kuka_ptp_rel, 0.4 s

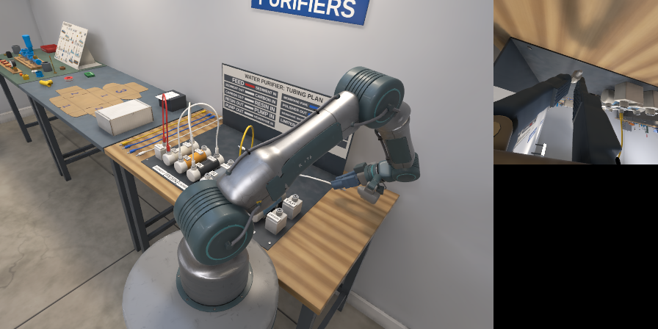R joints 2 56 84 -133 -70 39, 600 149 69, -25 70 -67, -94 -33 0, 9. Torso joints 186. Base. Camera -139 -369 727, 46 68 -57, 84 -53 4

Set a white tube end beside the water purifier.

PTP_REL {A1 0.64, A2 4.53, A3 -2.23, A4 0.25, A5 1.27, A6 -2.10}
GRIP(0.0)
